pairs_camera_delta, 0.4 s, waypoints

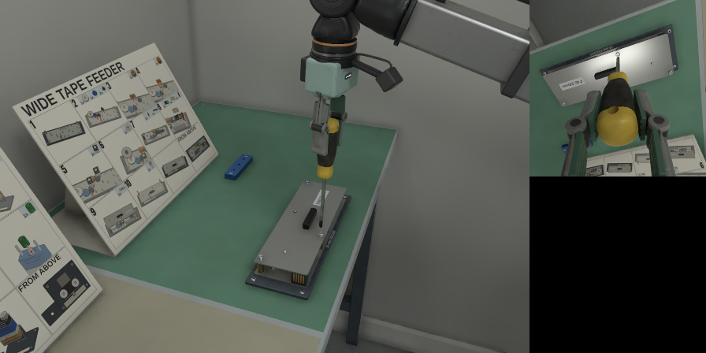R 99 -58 776, 0 87 50, -61 39 -69, 32. Base. Camera 561, 0 -87 -50

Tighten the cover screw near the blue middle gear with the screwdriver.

position x=+1 y=+10 z=+6 rotation rx=+0.0 ry=+1.9 rz=+1.1 grip=-32 | base forward=+0 left=+0 turn_left=+0.0
